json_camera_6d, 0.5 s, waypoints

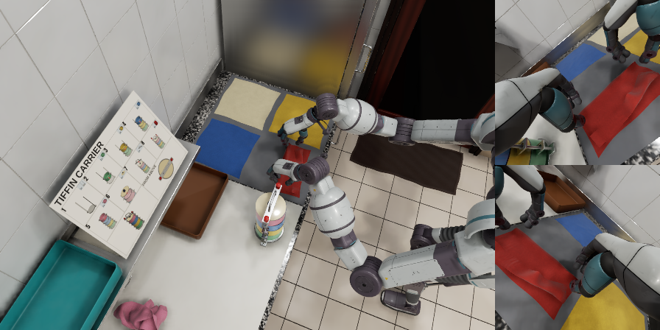R 198 -103 1757, 0 52 85, -100 -4 3, 28, tips 22 34 153, 30 82 155, 6 83 154. L 147 61 1657, -3 50 87, 85 46 -24, 27, tips 21 -34 153, 30 -82 154, 6 -82 155. Base. Camera 1519, 0 -51 -86
{"right": {"position": [0.198, -0.103, 1.757], "rotation": [-0.050, 0.852, -0.521, -0.999, -0.042, 0.026], "gripper": 0.028, "thumb": [0.022, 0.034, 0.153], "index": [0.030, 0.082, 0.155], "middle": [0.006, 0.083, 0.154]}, "left": {"position": [0.147, 0.061, 1.657], "rotation": [0.518, -0.734, 0.439, 0.855, 0.462, -0.238], "gripper": 0.027, "thumb": [0.021, -0.034, 0.153], "index": [0.030, -0.082, 0.154], "middle": [0.006, -0.082, 0.155]}, "base": [0.000, 0.000, 0.000]}

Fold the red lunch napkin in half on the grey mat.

{"right": {"position": [0.189, -0.096, 1.769], "rotation": [-0.050, 0.852, -0.520, -0.999, -0.047, 0.020], "gripper": 0.028, "thumb": [0.022, 0.034, 0.153], "index": [0.030, 0.082, 0.154], "middle": [0.005, 0.082, 0.154]}, "left": {"position": [0.132, 0.070, 1.671], "rotation": [0.516, -0.736, 0.439, 0.856, 0.448, -0.256], "gripper": 0.027, "thumb": [0.021, -0.035, 0.153], "index": [0.030, -0.081, 0.154], "middle": [0.006, -0.081, 0.155]}, "base": [-0.001, -0.001, 0.000]}
